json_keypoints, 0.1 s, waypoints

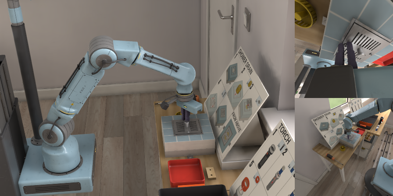R 573 -4 88, 0 0 -100, 62 -79 0, 7. Base. Camera 404 -1583 1078, 1 87 -49, 100 -5 -5
{"arm": {"points": [573.4, -3.7, 207.9, 564.9, 7.1, 87.9, 581.7, -14.3, 87.9]}, "base": [0.0, 0.0, 0.000]}

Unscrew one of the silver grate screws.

{"arm": {"points": [571.4, -6.7, 207.9, 562.0, -2.1, 87.9, 580.6, -11.1, 87.9]}, "base": [0.1, 0.0, 0.000]}
